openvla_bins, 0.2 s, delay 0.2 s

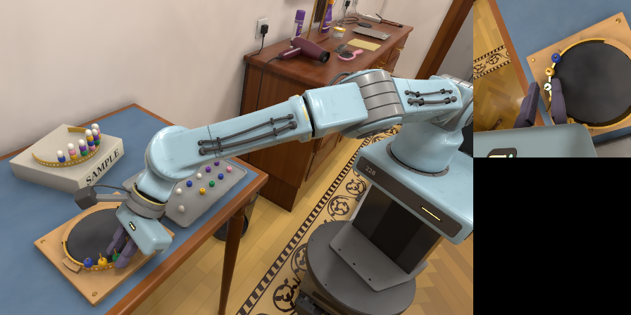R -205 157 514, -54 83 13, -66 -51 55, 21. Camera 1289, 10 -78 -61

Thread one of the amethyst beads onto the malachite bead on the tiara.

131 107 117 128 128 128 73
